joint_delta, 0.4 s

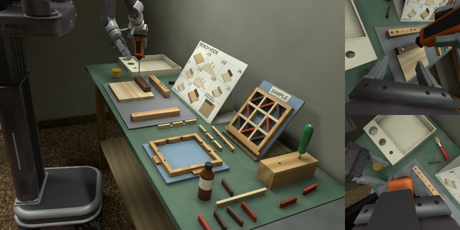R joints -34 39 45 64 68 20 -103, 452 158 227, 14 47 -87, 96 -27 1, 46. L joints 32 46 52 89 103 45 31, 388 211 152, 44 -55 -71, -31 -84 45, 75. Torso joints 906. Base. Camera 318 -1434 637, 18 87 -45, 98 -17 6

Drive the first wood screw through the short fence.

R500507511490511503489490 L500497500502500500500500 B500500500
